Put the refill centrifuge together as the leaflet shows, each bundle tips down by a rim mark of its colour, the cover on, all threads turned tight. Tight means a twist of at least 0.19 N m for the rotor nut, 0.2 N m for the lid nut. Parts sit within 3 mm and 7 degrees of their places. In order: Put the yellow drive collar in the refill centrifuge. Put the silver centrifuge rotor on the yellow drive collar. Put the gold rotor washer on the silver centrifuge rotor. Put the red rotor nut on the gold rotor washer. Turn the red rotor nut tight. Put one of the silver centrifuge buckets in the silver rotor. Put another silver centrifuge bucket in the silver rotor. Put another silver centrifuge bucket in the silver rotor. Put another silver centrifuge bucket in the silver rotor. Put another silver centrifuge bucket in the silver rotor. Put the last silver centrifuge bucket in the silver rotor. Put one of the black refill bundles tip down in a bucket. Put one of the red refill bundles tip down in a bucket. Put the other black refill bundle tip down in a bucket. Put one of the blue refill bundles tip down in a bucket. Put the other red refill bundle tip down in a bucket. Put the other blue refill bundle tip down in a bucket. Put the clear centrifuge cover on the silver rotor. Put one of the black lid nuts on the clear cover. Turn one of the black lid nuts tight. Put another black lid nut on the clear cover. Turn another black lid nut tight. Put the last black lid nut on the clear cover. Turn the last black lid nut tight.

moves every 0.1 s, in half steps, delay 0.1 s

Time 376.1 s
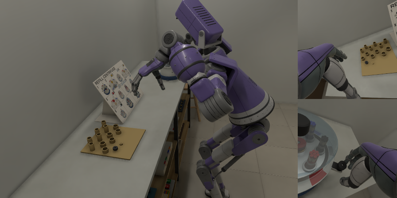C527 R557647742500600499443500582031t515525624i525573626m506569625r490540565e621611667 L490597470500600500599500512096t515512623i521394624m504394625r487393622e548597426

R464498532i499497499m500501500
R486498511i500499500
Rt500501500i500501501
hold
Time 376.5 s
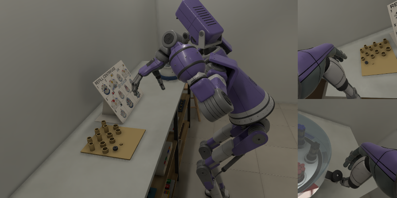C527 R552646747501600499443501582028t515524624i523567625m506568625r490540566e613604670 L490597470500600500599500512096t515512623i521394624m504394625r487393622e548597426

hold
R493500498
R472500482
R458500462
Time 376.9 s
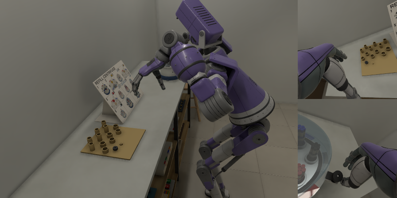C527 R551646747500600500443500582029t512524624i524568626m506568625r490540566e613604670 L490597470500600500599500512096t515512623i521394624m504394625r487393622e548597426

R483500441t508502501
R519498435t514505501
R559498483t511506500e546536478
R571502533t502501500
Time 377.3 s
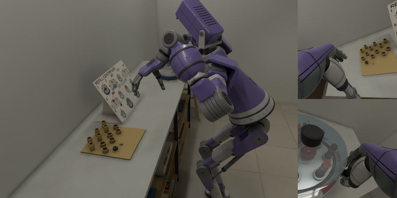C527 R551646736500600501442499582032t515525625i524568626m507577627r490540566e619610668 L490597470500600500599500512096t515512623i521394624m504394625r487393622e548597426

R527508555m499489498
R465504549t498499500i498490498
R435496515m500499500
R443498477i500500499m500501500
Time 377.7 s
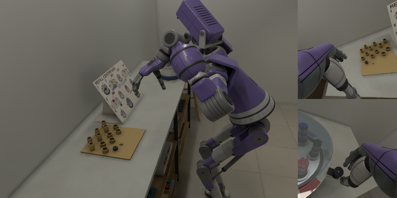C527 R552647746500600499442501582028t514524625i524568625m506567625r490540566e615606669 L490597470500600500599500512096t515512623i521394624m504394625r487393622e548597426

R481500446t506504500i500501500
R522498438t514510500
R560500482
R569502531t501501499
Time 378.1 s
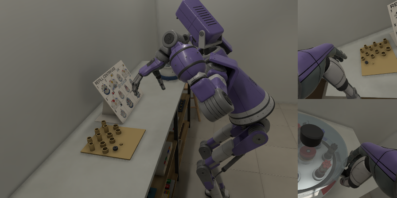C527 R551646736500600501442499582032t516526624i524568625m507577627r490540566e619610668 L490597470500600500599500512096t515512623i521394624m504394625r487393622e548597426

R524506555t498499500m499489498
R466504551i498489499
R437498515i499497500m500499500
R444498476m500501500
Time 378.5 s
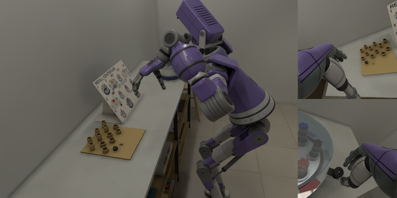C527 R552647746501600499443501582028t513524624i524568625m506567625r490540566e615607669 L490597470500600500599500512096t515512623i521394624m504394625r487393622e548597426

R481498446t507503500i500501500
R522498438t514509500e553552477
R560500485e546538478
R571502533t501502500m500496499
